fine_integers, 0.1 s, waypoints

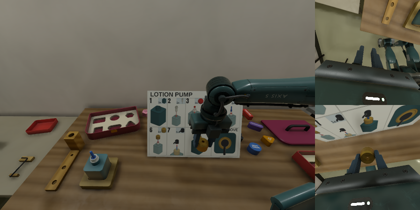R 349 -250 151, 1 0 -100, -23 -97 0, 40. L 349 399 214, 0 -1 -100, -27 -96 1, 22. Base. Head -15 34. Camera 115 -23 510, 80 -21 -57, -26 -97 0
34884,-25026,15122,31196,-3587,121,3955,34882,39871,21352,31056,-4202,16,2211,0,0,0,-2599,6019

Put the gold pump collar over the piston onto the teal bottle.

35778,-20509,15822,31422,-1076,108,2978,34891,39886,21325,31038,-4140,105,2211,-3,29,-6,-2642,6091
